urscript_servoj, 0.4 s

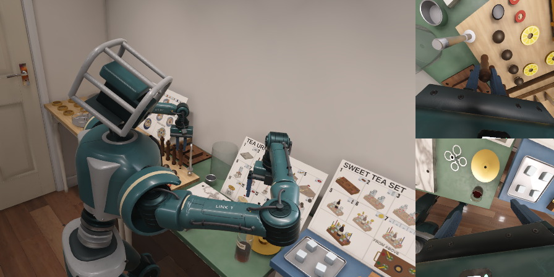R joints 105 52 -90 105 102 -98 12, 439 -233 285, 0 1 -100, 67 -74 0, 110. L joints 83 71 -88 97 -92 86 -97, 447 404 146, 0 0 -100, -84 54 0, 23. Torso joints 353. Base. Camera -192 -808 907, 49 74 -45, 85 -52 7
servoj([1.8401, 0.9117, -1.5775, 1.8374, 1.7858, -1.7186, 0.2060]) # right
rq_move(0) # right
servoj([1.4552, 1.2385, -1.5354, 1.6851, -1.6139, 1.5052, -1.6954]) # left
rq_move(201) # left
set_torso([0.353])
set_base([0.000, 0.000, 0.0000])

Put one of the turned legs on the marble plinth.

servoj([1.4914, 1.2362, -1.4894, 1.9309, -1.5885, 1.5908, -1.4492]) # left
rq_move(255) # left
